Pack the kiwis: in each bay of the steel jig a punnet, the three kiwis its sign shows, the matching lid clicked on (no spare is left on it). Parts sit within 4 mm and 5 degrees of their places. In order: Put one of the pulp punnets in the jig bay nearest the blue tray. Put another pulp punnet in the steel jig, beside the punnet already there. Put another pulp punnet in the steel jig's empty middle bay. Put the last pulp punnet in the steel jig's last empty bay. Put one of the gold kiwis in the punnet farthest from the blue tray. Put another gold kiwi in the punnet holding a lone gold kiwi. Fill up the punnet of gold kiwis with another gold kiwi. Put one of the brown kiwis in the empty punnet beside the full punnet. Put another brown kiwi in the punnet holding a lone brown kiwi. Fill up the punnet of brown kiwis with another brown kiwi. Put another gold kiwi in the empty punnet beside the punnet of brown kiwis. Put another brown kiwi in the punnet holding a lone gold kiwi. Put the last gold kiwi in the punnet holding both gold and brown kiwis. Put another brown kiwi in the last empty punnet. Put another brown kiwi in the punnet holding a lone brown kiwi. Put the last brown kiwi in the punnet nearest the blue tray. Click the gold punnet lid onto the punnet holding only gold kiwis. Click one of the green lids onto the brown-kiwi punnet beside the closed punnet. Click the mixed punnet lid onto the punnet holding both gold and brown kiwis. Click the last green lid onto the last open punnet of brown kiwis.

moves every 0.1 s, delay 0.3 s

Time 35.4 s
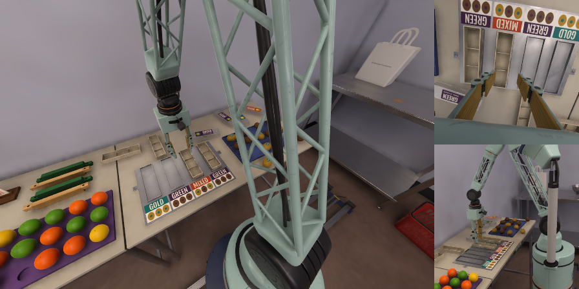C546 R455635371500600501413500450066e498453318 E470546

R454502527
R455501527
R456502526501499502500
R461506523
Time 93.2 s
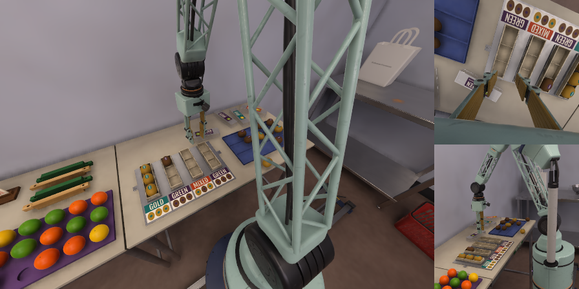C546 R475628386497600499424497435057e513451322 E470546

R550501528501494497500
R550501527501494497500
R550501527502494497500
R550501527502494498500
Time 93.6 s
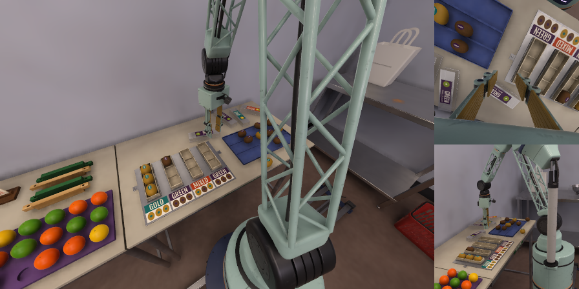C546 R500628400498600499432498427057e523452329 E470546

R550501528501493498500
R550501528501493497500
R550501528501494497500
R550501527501494497500
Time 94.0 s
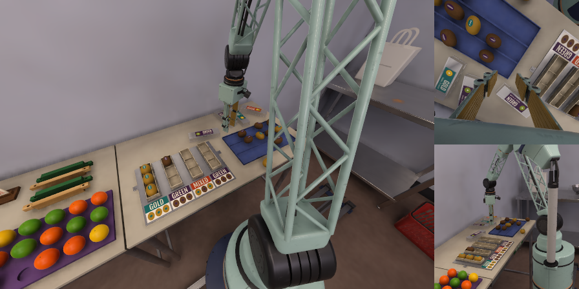C546 R522628412498600499439498421057e533454336 E470546

R550501528502494498500
R550502528502493498500
R549504527501494498500
R544509525501495497500
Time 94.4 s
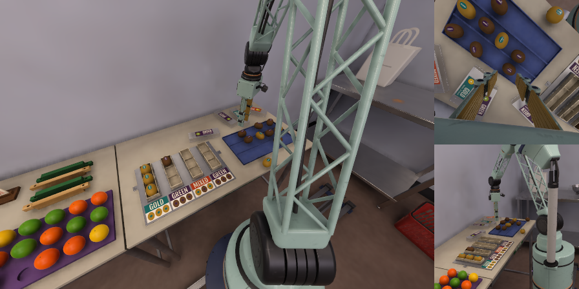C546 R543628424498600499447498415057e543458343 E470546

R538513521501495497500
R524514514
R512514507501499498500
R503509502502499498500
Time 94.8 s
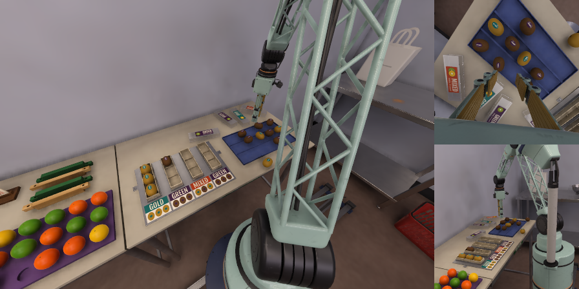C546 R562629434498600499454498411057e553463351 E470546

R501505501
hold
hold
hold
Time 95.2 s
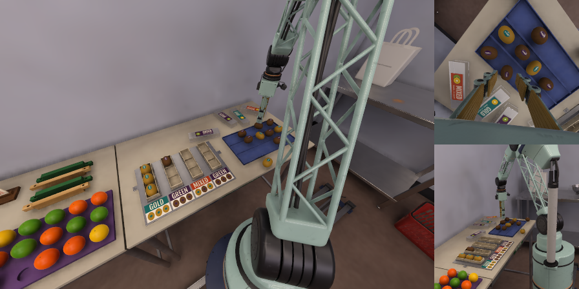C546 R571635439499600499458499409057e557467357 E470546

R500507500
R500515500500501500500
R500521500
R500521499
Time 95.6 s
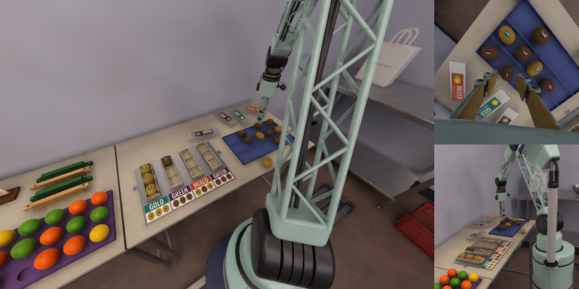C546 R571635439500600500458500409057e557467357 E470546

R500517499500500500500
R500510500
R500505500
hold
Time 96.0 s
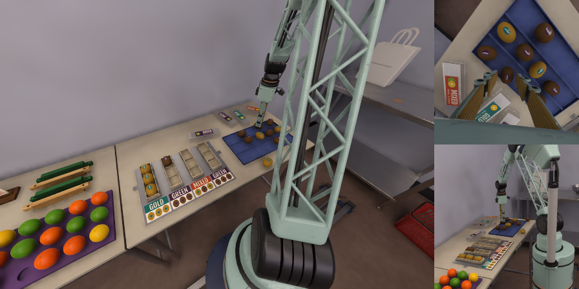C546 R571643439500600500458500409057e557471361 E470546

hold
R500499501500500500482
hold
R500500500
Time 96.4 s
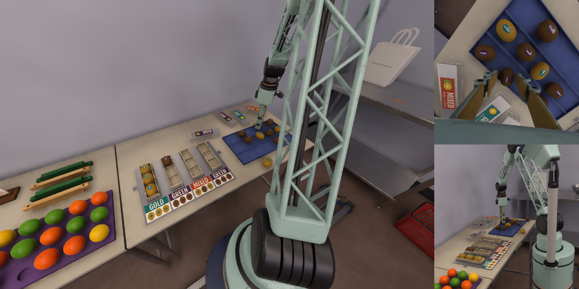C546 R571646439500600500458500409057e558472363 E470546

hold
hold
hold
R500500500500500500496
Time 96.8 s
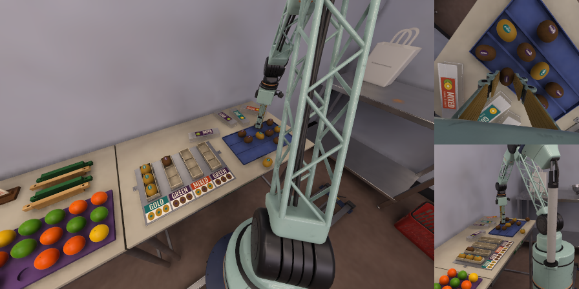C546 R571646439500600500458500409042e558472363 E470546

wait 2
R500490500
R499479499
R492468494500501500500
R484464490500502500500
R472472480499504500500
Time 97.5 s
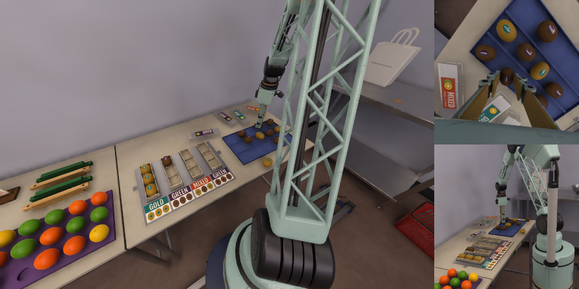C546 R571645439500600500458500409041e558471362 E470546

R462485473499505500500
R456495470499506500500
R456498469499506501500
R456501469498506502500
